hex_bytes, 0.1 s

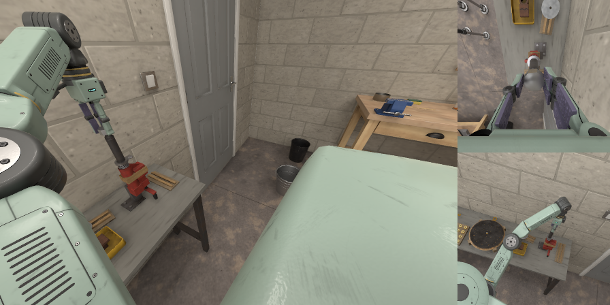R -405 222 452, 0 100 0, -88 0 47, 36. Base. Camera 609, 0 58 82, 100 0 0

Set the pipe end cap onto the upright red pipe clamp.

7FE7FB834800800800FFF800800800
